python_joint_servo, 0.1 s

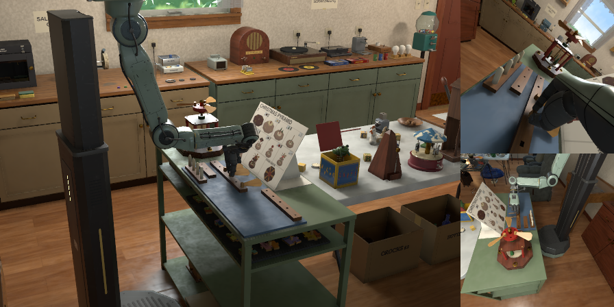R joints 13 10 81 41 -93 -92, 519 42 852, 1 7 -100, 17 98 7, 1, tips 20 41 150, 22 69 151, 8 53 90, -13 49 79. Torso joints 786. Base. Camera -529 -1707 1772, 47 79 -38, 86 -51 1
arm.servo_j([0.223, 0.167, 1.416, 0.718, -1.619, -1.605])
arm.gripper.move(0.001)
arm.move_thumb(0.020, 0.041, 0.150)
arm.move_index(0.022, 0.069, 0.151)
arm.move_middle(0.008, 0.053, 0.090)
arm.move_ring(-0.013, 0.049, 0.079)
torso.move(0.786)
base.move(0.000, 0.000, 0.000)

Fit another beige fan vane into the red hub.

arm.gripper.move(0.000)
arm.move_thumb(0.021, 0.054, 0.145)
arm.move_index(0.024, 0.057, 0.146)
arm.move_middle(0.008, 0.053, 0.086)
arm.move_ring(-0.013, 0.049, 0.075)
